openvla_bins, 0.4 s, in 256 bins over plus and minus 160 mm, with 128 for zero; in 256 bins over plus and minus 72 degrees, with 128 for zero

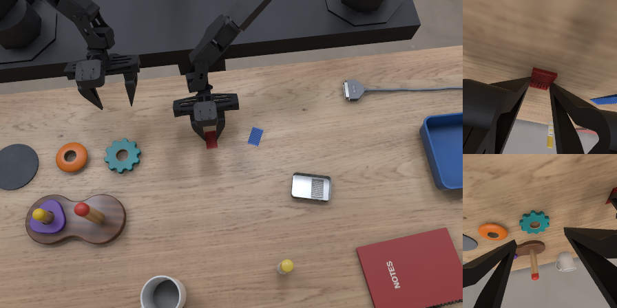R -261 -114 868, 8 77 64, 99 -11 0, 66. L -51 -43 950, 8 79 61, 99 -12 1, 27. Camera 894, -3 -34 -94

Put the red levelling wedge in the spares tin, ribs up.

128 128 128 128 128 128 254 128 127 127 129 128 128 65
